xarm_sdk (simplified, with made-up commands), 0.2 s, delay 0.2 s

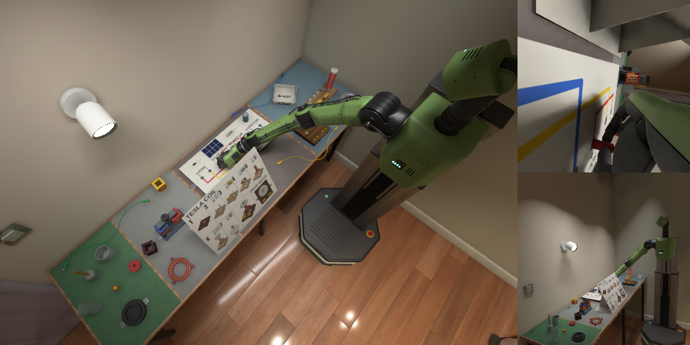R 416 -659 37, 37 -76 -53, 90 43 1, 1, tips 17 35 105, 18 58 108, 7 45 62, -10 43 56. Base. Camera 734 -55 1238, -31 -30 -90, -72 70 1
arm.set_servo_cartesian([415.9, -659.1, 37.4, 179.4, 57.9, 115.2])
arm.set_gripper_position(11)
arm.move_thumb(16.9, 35.2, 105.3)
arm.move_index(18.5, 58.2, 108.3)
arm.move_middle(6.6, 44.9, 62.5)
arm.move_ring(-10.1, 43.3, 56.0)
base.move(0.0, 0.0, 0.0)

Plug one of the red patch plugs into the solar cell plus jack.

arm.set_servo_cartesian([410.7, -652.7, 42.7, 180.9, 56.7, 117.3])
arm.set_gripper_position(123)
arm.move_thumb(16.9, 26.8, 106.7)
arm.move_index(16.9, 68.1, 107.8)
arm.move_middle(6.6, 43.9, 68.0)
arm.move_ring(-10.1, 41.8, 60.4)
base.move(0.1, 0.0, 0.0)
